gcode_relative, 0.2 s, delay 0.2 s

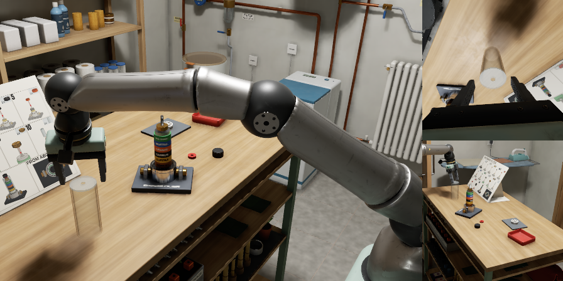R 673 290 152, 19 -18 -97, 70 71 0, 74. Camera 14 778 651, 49 -74 -46, -82 -57 3

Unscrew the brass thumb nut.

G91 G1 X-0.6 Y-26.0 Z29.7 A1.5 B1.0 C-7.3 S50.0
